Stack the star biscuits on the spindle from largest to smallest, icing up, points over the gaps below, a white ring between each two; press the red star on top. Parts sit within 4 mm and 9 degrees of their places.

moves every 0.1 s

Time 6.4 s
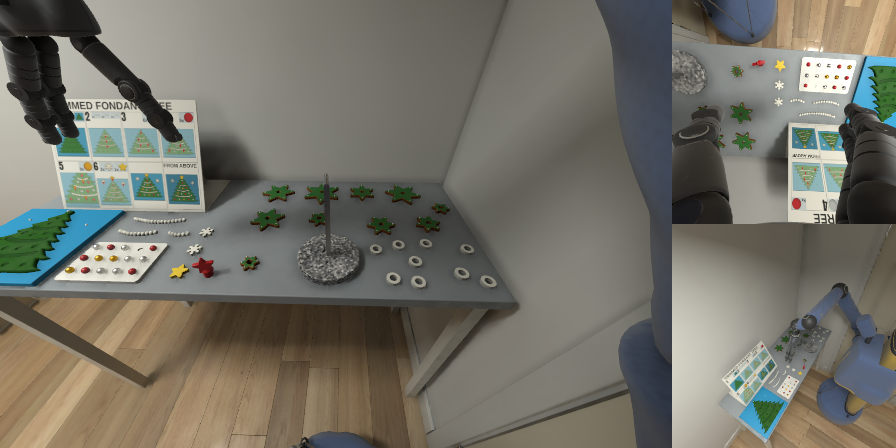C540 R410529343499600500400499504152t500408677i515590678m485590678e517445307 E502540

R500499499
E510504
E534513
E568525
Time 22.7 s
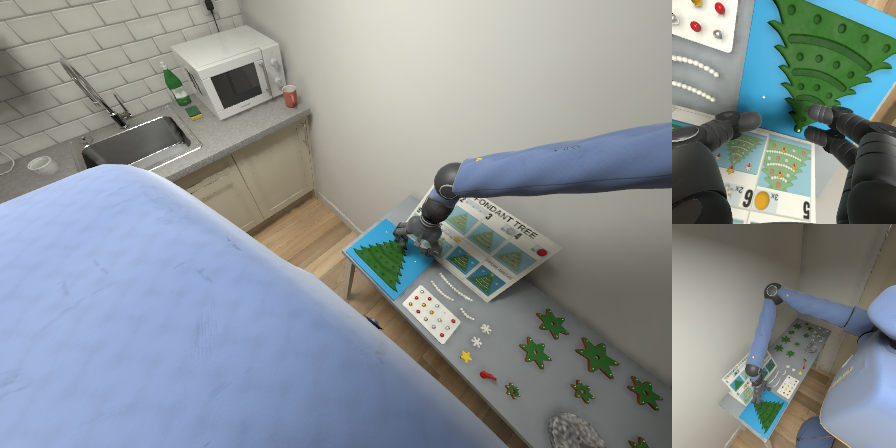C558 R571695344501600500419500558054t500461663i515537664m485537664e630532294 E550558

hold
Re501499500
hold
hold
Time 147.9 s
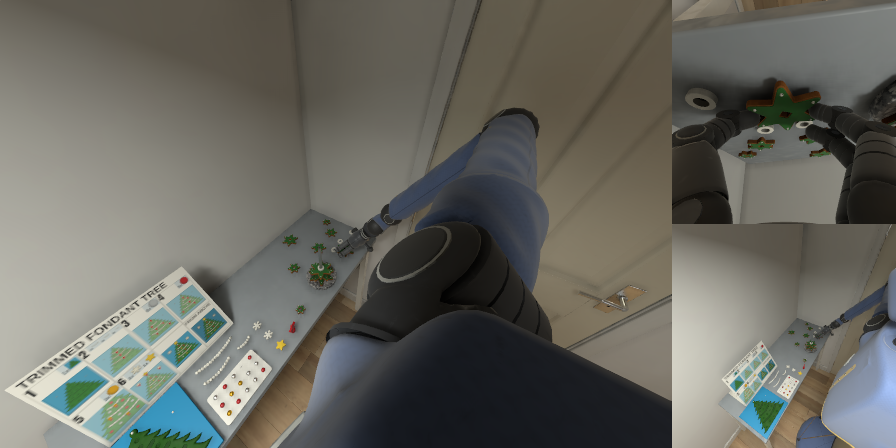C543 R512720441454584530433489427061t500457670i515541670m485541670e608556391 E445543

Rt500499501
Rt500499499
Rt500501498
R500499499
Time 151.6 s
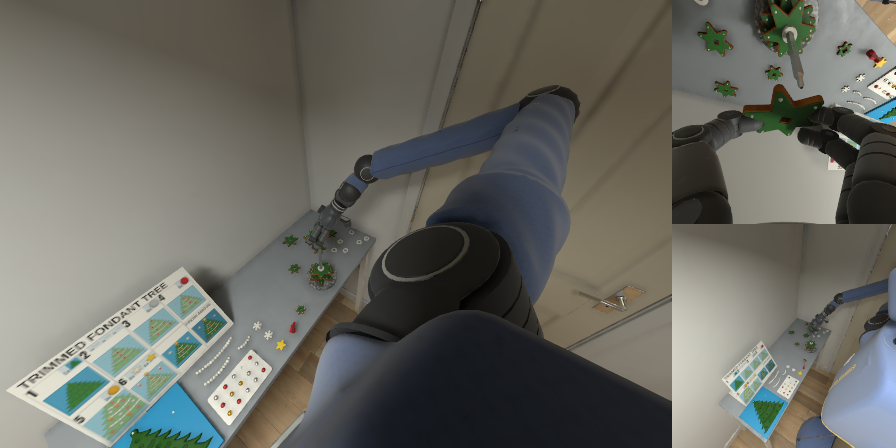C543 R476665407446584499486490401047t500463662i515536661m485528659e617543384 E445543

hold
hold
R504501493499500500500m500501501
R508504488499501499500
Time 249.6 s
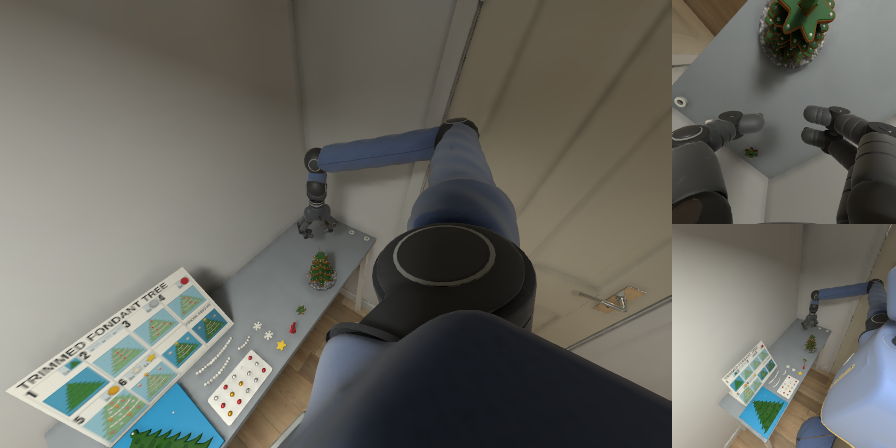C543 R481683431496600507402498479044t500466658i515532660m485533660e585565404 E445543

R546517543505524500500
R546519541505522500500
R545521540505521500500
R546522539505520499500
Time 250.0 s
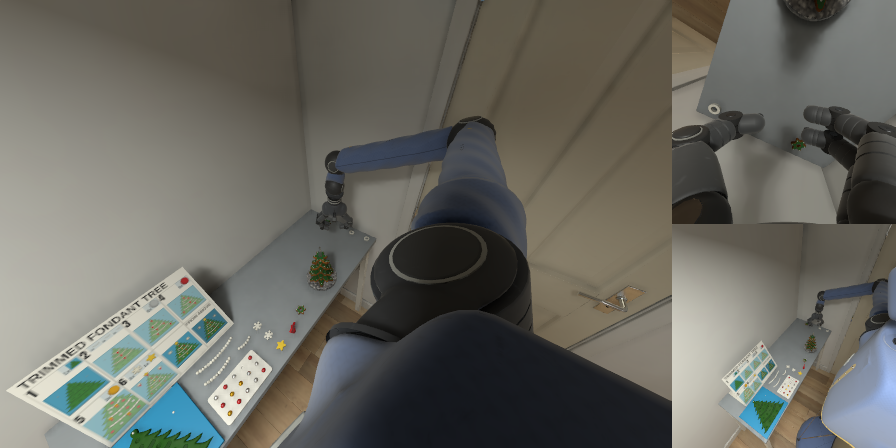C543 R500692450500599514401498512044t500466658i515532660m485533660e592564401 E445543

R545523539504520498500
R542525539504518498500
R537527535504516499500
R530525529503513499500
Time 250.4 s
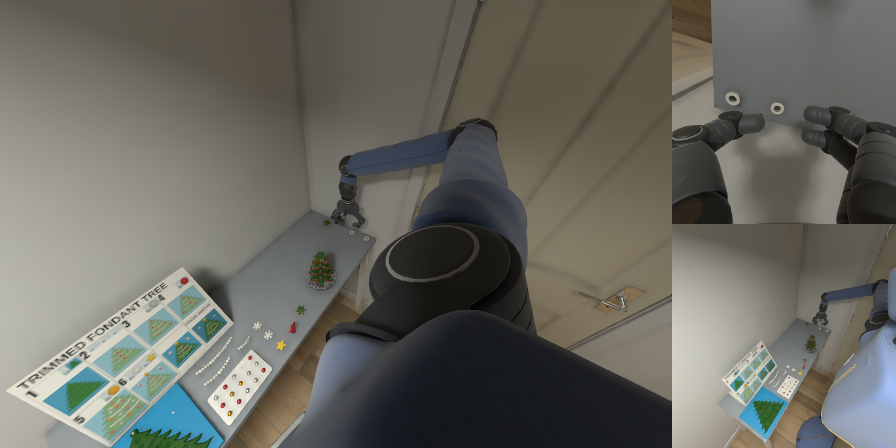C543 R518703467506598517408499538044t500466658i515532660m485533660e592565400 E445543

R520519519503509499500e490507505
R510513509502506499500e491505504
R503505502e493505503
Re496502502
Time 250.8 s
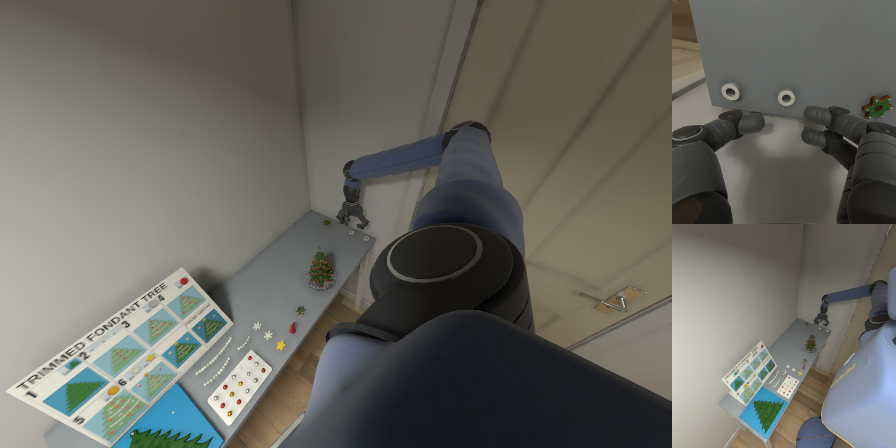C543 R524710472509598518412499547044t500466658i515532660m485533660e590567401 E445543

hold
R500498499
hold
hold
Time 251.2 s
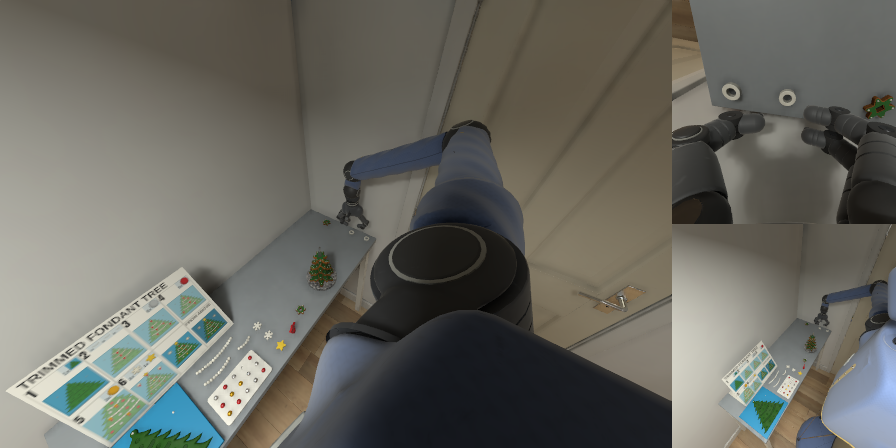C543 R524710473509598519412499547044t500466658i515532660m485533660e590566402 E445543

hold
R499498498
hold
R499498499
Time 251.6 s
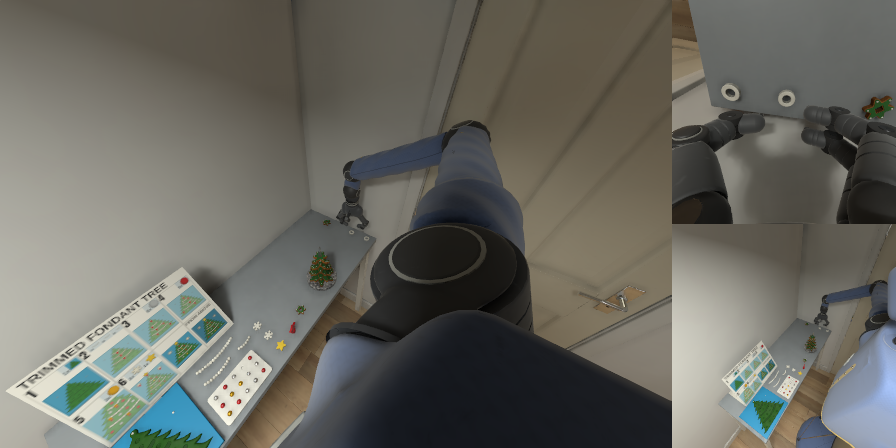C543 R523710472509598519412499547044t500466658i515532660m485533660e590567402 E445543

hold
hold
hold
R499506497t500503500i500496500m500495500
R497516495
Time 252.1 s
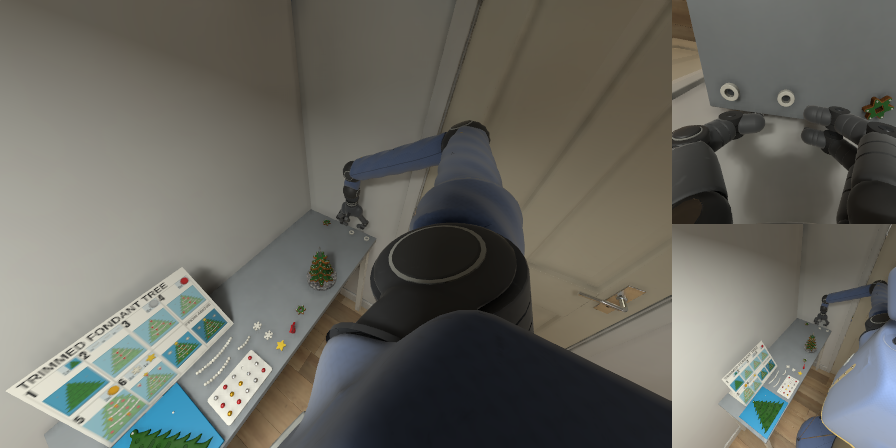C543 R523711472509598518412499547043t500466658i515531660m485532660e589567402 E445543

R498526497t500504500
R501530500i500500501m500501500
R502525500t500504499i500499500m500499500
R501517499t500499500
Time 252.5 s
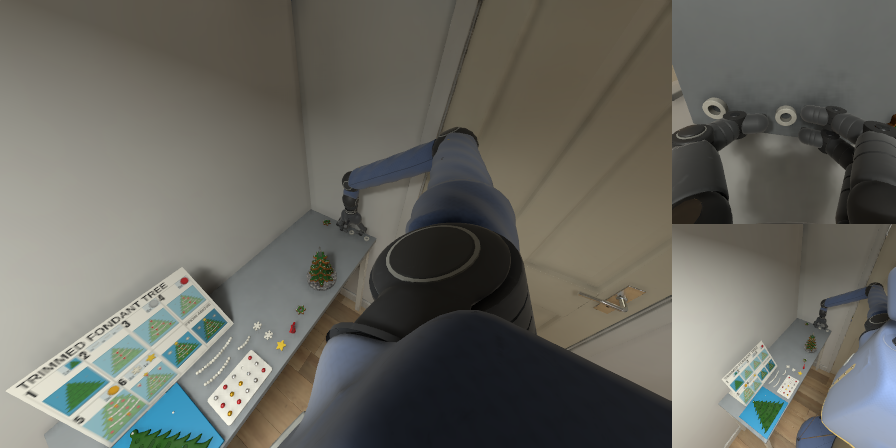C543 R523722472509598518412500547037t500470658i515529660m485529660e584572404 E445543

R501507498501501500500t500501499i500497499m500497499
Rt500499501i500500501m500500501
Rt500502500i500499501m500499500
Rt500504499i500498500m500497499
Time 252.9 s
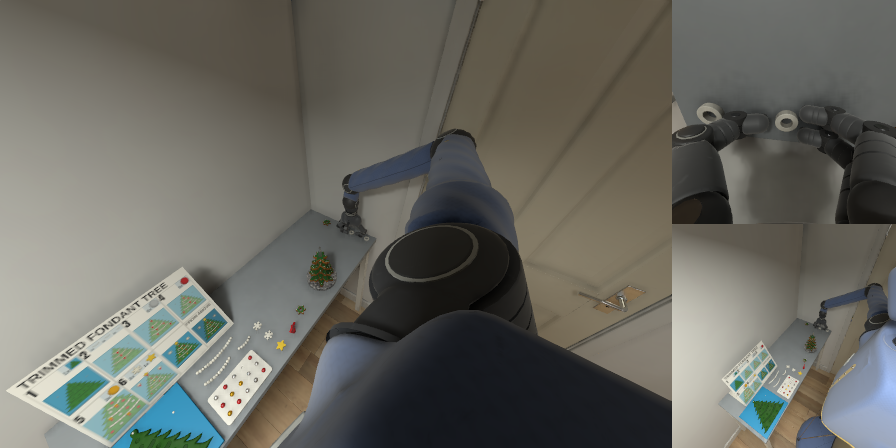C543 R523725473509598519412499548034t500471658i515527658m485528660e584573404 E445543

Rt500504500i500498502m500496500
R500499499t500511501i500490502m500489501
Rt500510501m500489501
Ri500491501m500495500
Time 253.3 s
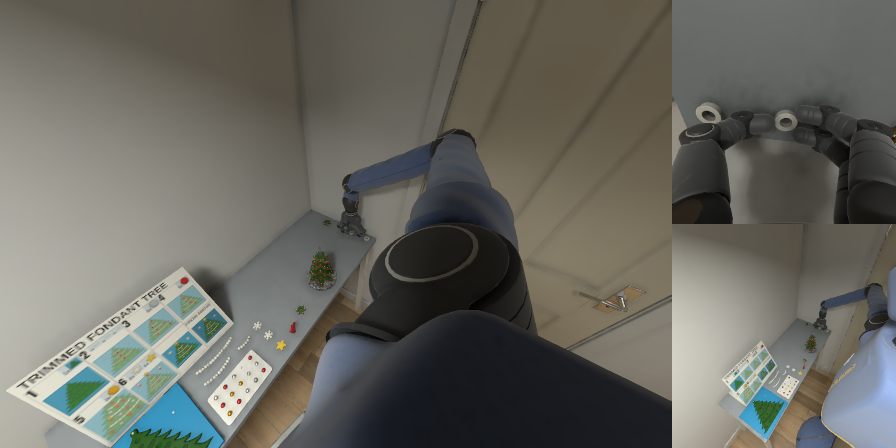C543 R523725473509598519412499548021t500478659i515522659m485521660e584573404 E445543

Rt500497499i500501501m500499499
Rt500499497i500500499m500497497
Rt500501497i500499499m500496497
Rt500503498i500498500m500496498
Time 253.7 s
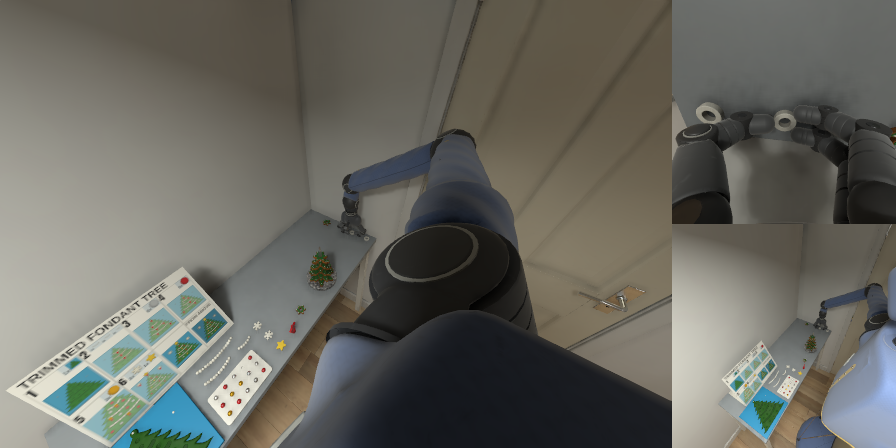C543 R523725473509598519412499548020t500477658i515520658m485519660e584573404 E445543

hold
Rt500504499i500498501m500495499
hold
Ri500497500
R500499498
hold
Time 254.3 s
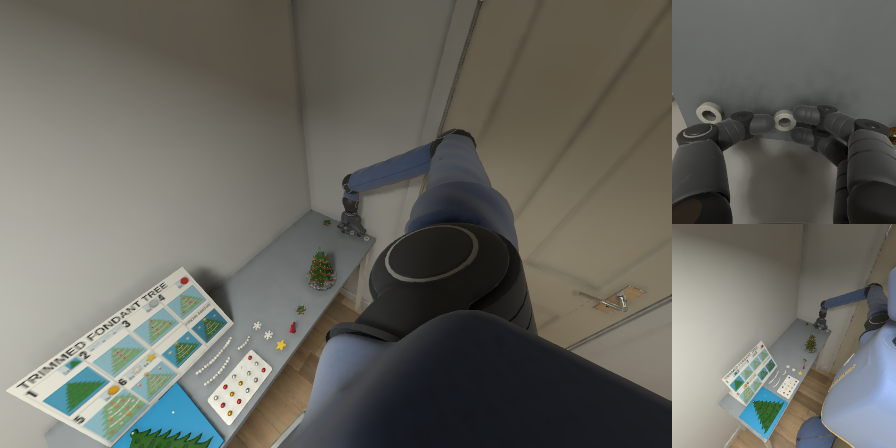C543 R523725473509598519412499548019t500478658i515519659m485519661e584573404 E445543

hold
R500498498
R500497498
R500495498
R499492498500499500500
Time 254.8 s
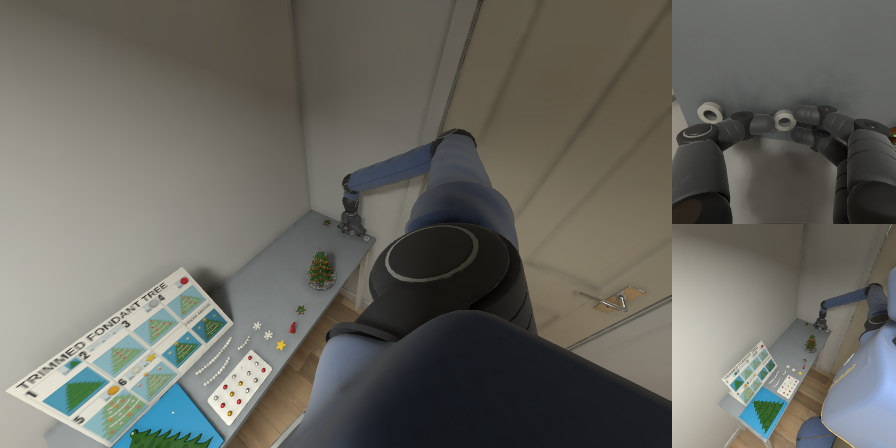C543 R523724472509598519412499548019t500478658i515519659m485519661e584573404 E445543

R498487496500497500500
R496482492500495500500
R491472483500491500500t500505499i500496499m500494498
R484462473500486500500
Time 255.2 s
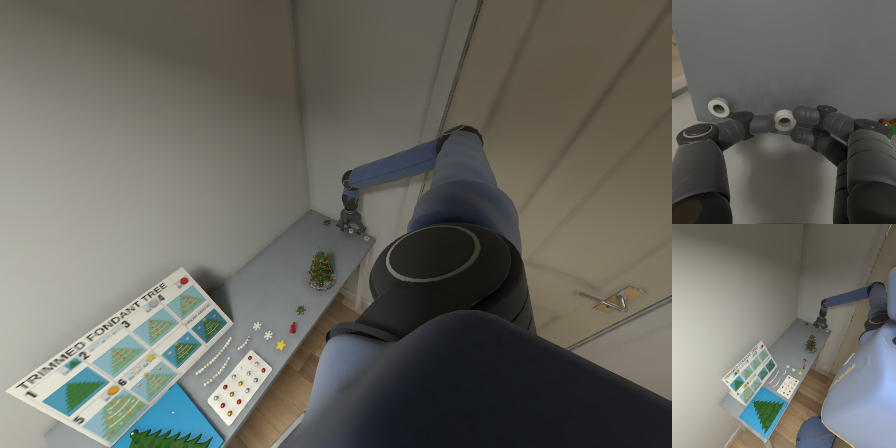C543 R521717469508598519409499541018t500478658i515519659m485519661e588569402 E445543

R478456464500482500500
R475454459499479500500
R473453455499477500500
R473455455499476500500
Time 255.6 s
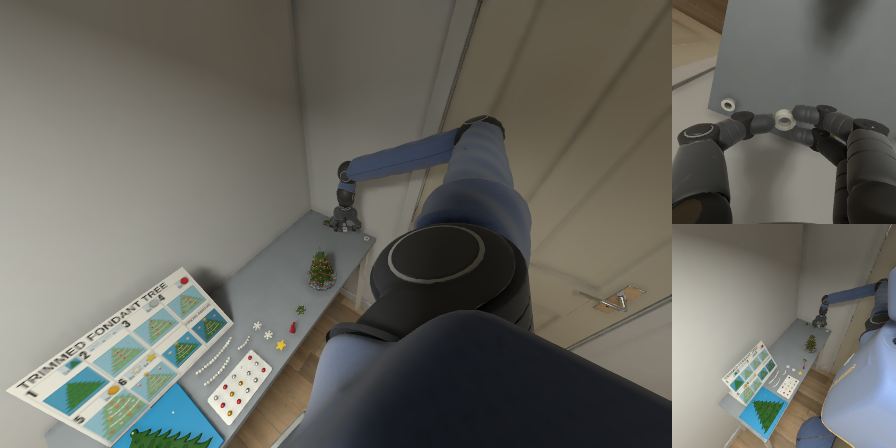C543 R510698453502598521401499512018t500478659i515519660m485519662e597562398 E445543

R472455454499475500500
R472457453499475499500
R471457451498473499500
R472459451498472499500
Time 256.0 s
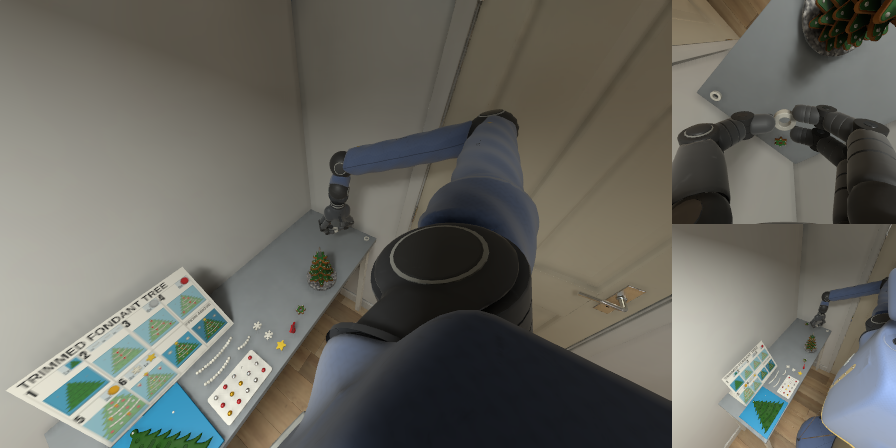C543 R498680434495598520403500474018t500478659i515519660m485519662e601558396 E445543

R472462449498472500500
R473466448499472500500
R475473450499473499500
R478482453499476499500
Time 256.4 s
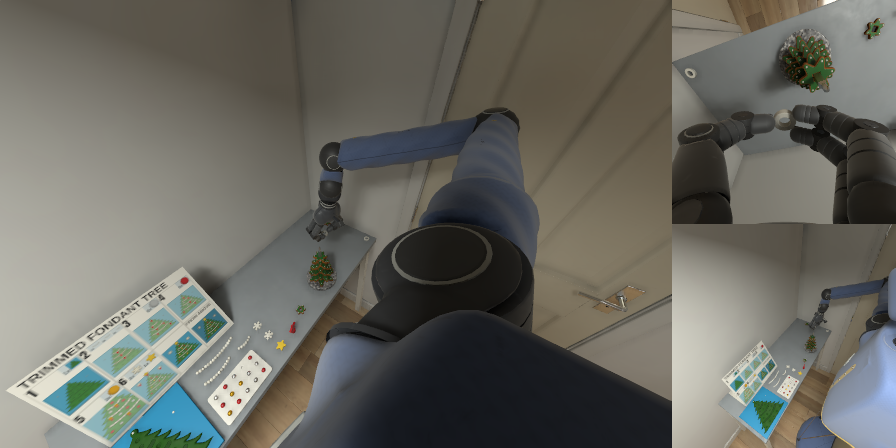C543 R486666413488598516422501438018t500478659i515519660m485519662e600557397 E445543

R483492464498485500500
R489498477499494500500
R495500488499498500500
R499499495
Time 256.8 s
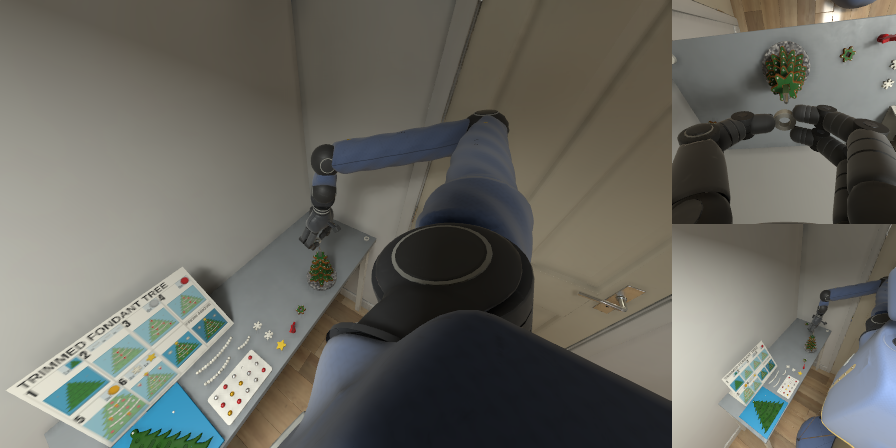C543 R481665403487598514431501427018t500478659i515519660m485519662e596559399 E445543

hold
hold
R503502495i500495497m500493496
R506506492t500508496i500493496m500491495
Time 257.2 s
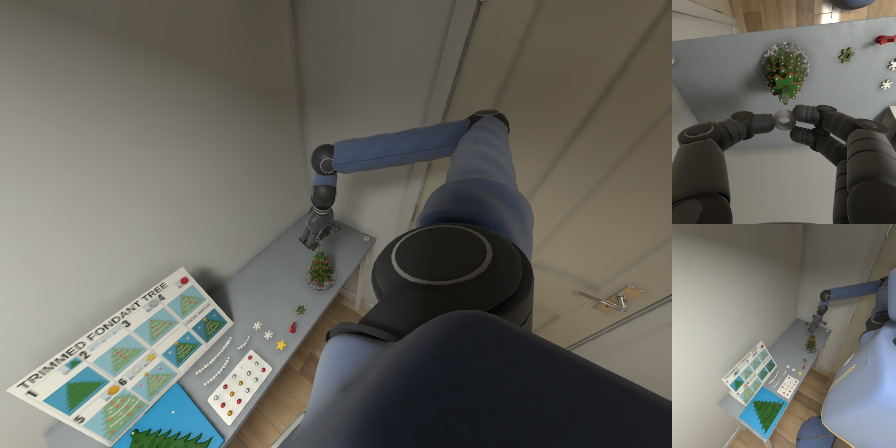C543 R481665402487598513431500427018t500478659i515519660m485519662e597559399 E445543

R505510493
R502513496t500510495i500492496m500490494
R501516498
R500517499
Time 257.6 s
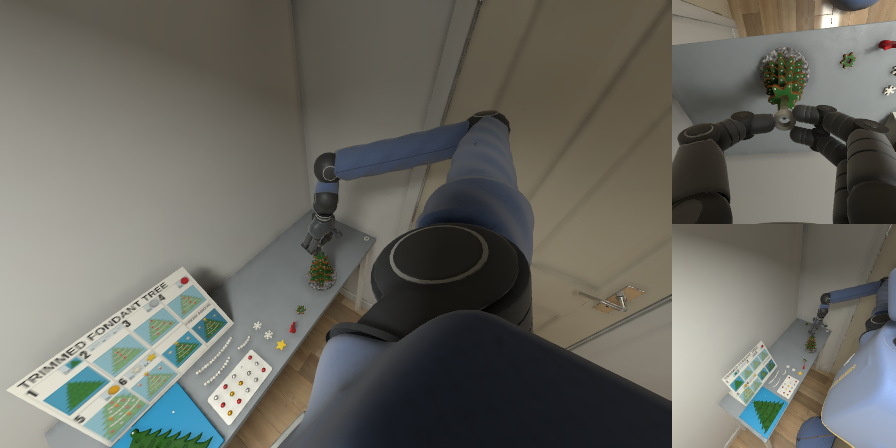C543 R483671400487598513431500427018t500478659i515518660m485519661e597560399 E445543

R500517498
R500516498
R501517498
R500517498
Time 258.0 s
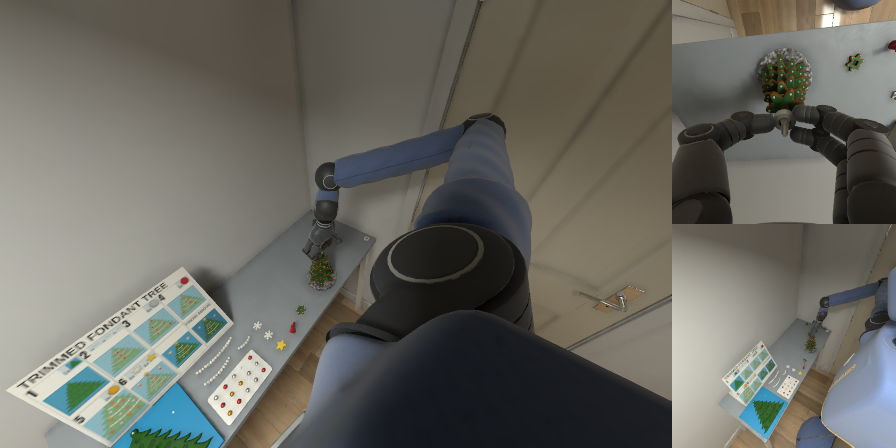C543 R483679400487598513431500427018t500478659i515518660m485518661e596561399 E445543

R500514498
R500510498
hold
R501500498
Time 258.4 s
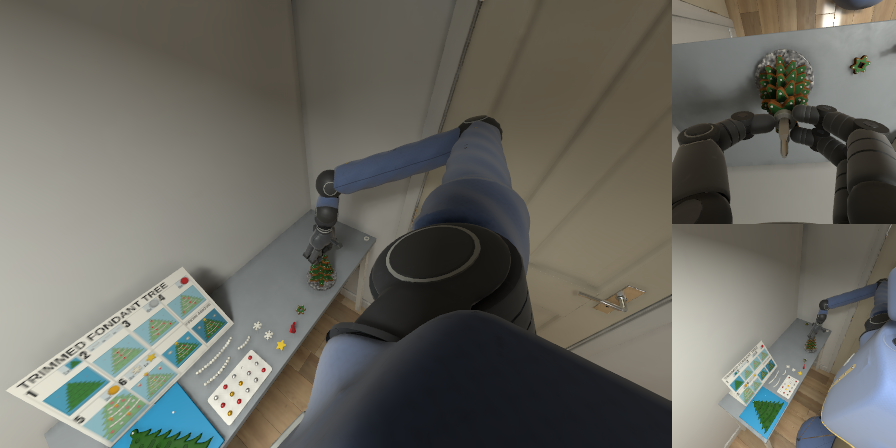C543 R483684400487598513431500427018t500478659i515518660m485519661e595563400 E445543

hold
R500499499t500509496m500490495
Rt500507497i500494497m500492496
R500496498t500502499i500498499m500497499
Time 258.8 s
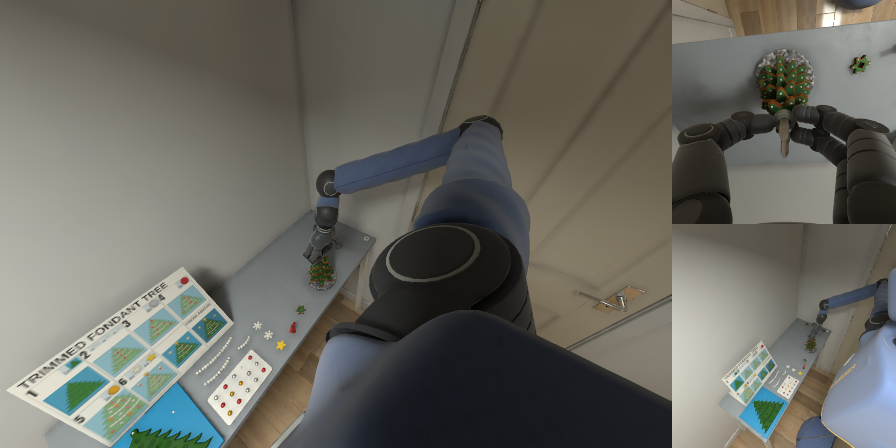C543 R483684400487598513431500427018t500478659i515518660m485519661e595563400 E445543

R500492498t500499500i500501500m500501500
R500487499t500498500i500503500m500502500
R499484499t500496500i500504500m500504500
R497483500500503500500t500492499i500509500m500510499
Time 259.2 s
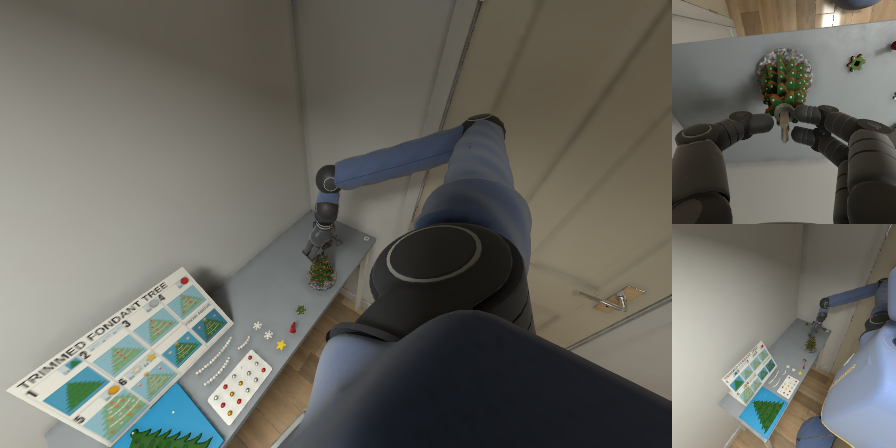C543 R483679400487598513431500428024t500475659i515521660m485521661e596562399 E445543

R493484504500506500500t500493499i500509500m500510499
R482483516500511499500
R473482529500517499500t500498500m500503500e472505515
R468486543500522499500
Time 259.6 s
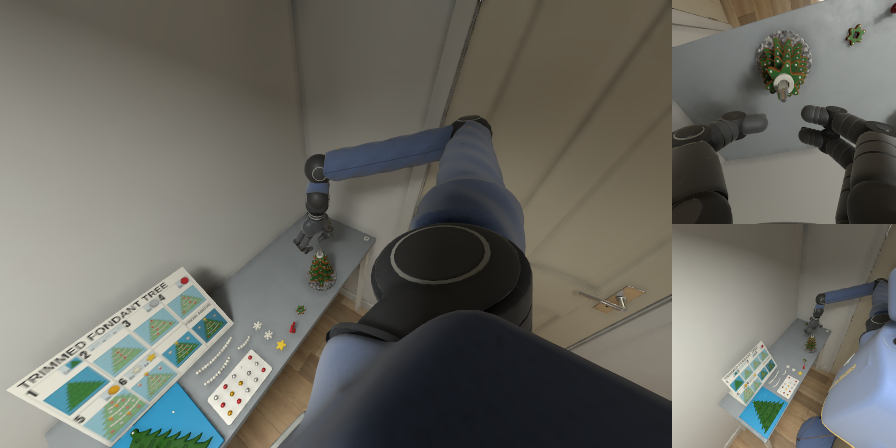C543 R477674406489598514422500438038t500469658i515529660m485530660e589563403 E445543

R469490558500527500500
R478500562500528500500
R491508563500527499500
R501514562500527499500
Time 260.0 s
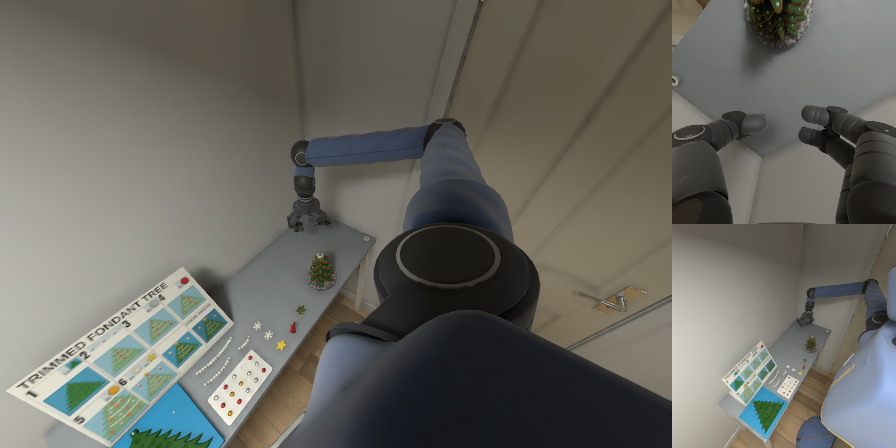C543 R468675436496599515403500477038t500469659i515529660m485530660e576567408 E445543

R507519562501526500500
R513523560501525500500
R515526558501525500500e485508504
R518528556502524500500
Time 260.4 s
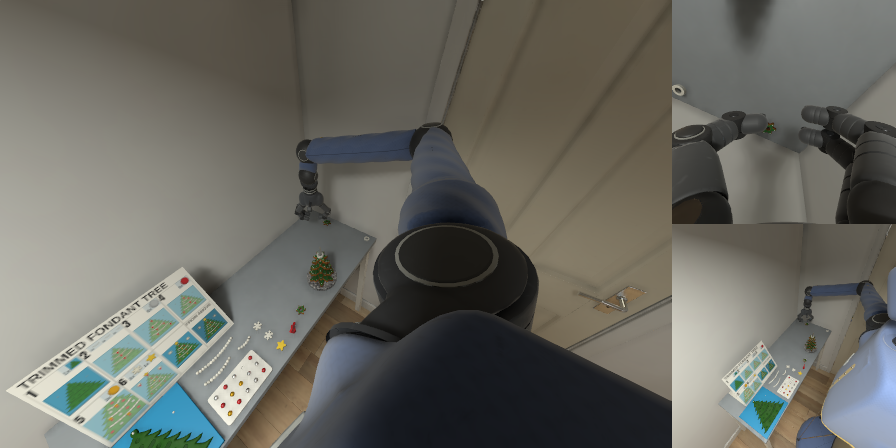C543 R473684458502599515401500510038t500469659i515529660m485530660e569570410 E445543

R519529555502522500500
R521533553501521500500
R520534552501520501500
R519534545502518501500
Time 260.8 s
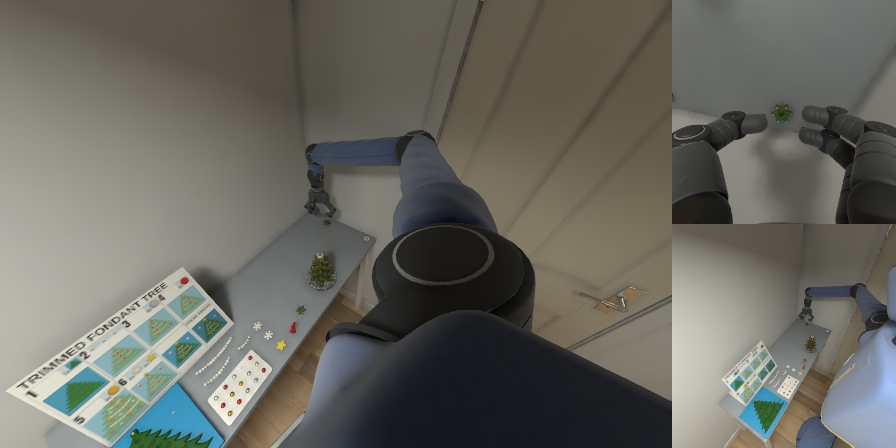C543 R482700484506599513410500544038t500469659i515529660m485530660e560576411 E445543

R516531537502515500500
R511525523502510500500
R506516511502505500500
R504508503
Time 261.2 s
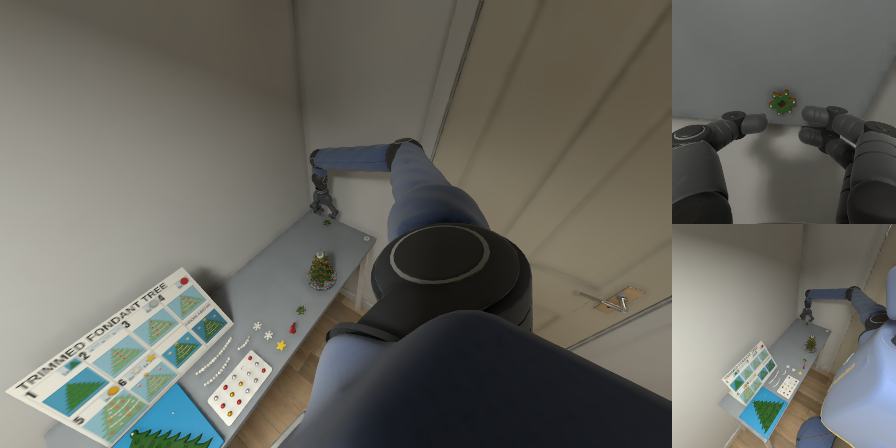C543 R486709493508599513416500555038t500469659i515529660m485530660e553582412 E445543

hold
hold
hold
R501506497e492504501
